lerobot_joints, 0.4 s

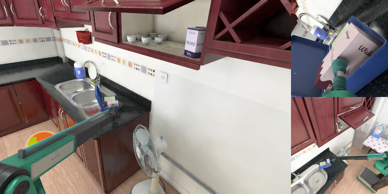R joints -33 71 224 221 116 -33 99, 872 649 885, 47 88 -5, 65 -38 -66, 40. Torso joints 701. Camera 159 -557 1705, 61 64 -47, 73 -68 3
{"j1.pos": -33.1, "j2.pos": 70.7, "j3.pos": 224.5, "j4.pos": 221.4, "j5.pos": 116.3, "j6.pos": -32.7, "j7.pos": 99.1, "grip.pos": 100, "t1.pos": 701.2}

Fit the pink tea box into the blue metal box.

{"j1.pos": -32.1, "j2.pos": 77.2, "j3.pos": 196.9, "j4.pos": 193.8, "j5.pos": 79.4, "j6.pos": -29.3, "j7.pos": 134.0, "grip.pos": 100, "t1.pos": 701.3}
